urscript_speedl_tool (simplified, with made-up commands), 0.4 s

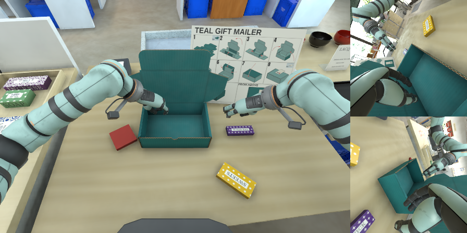R 200 425 331, 0 93 38, -100 0 0, 30, tips 12 18 105, 18 61 105, 3 61 105. L -65 434 349, -1 97 26, -100 0 -3, 7, tips 13 -37 105, 18 -70 105, 3 -42 106. Base. Head 0 45. Camera 547, 0 80 60, 100 0 0

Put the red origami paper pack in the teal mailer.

right: speedl(in_tool([0.000, 0.000, 0.000, 0.00, 0.00, 0.00]), a=5)
right: rq_move(159)
right: set_thumb([0.000, 0.000, 0.000])
right: set_index([0.000, 0.000, 0.000])
right: set_middle([0.000, 0.000, 0.000])
left: speedl(in_tool([0.005, 0.029, -0.008, -0.03, 0.00, -0.11]), a=5)
left: rq_move(203)
left: set_thumb([0.001, 0.032, 0.000])
left: set_index([0.000, 0.028, 0.000])
left: set_middle([0.000, -0.039, 0.002])
set_base([0.000, 0.000, 0.000])
set_head([0.00, 0.00])
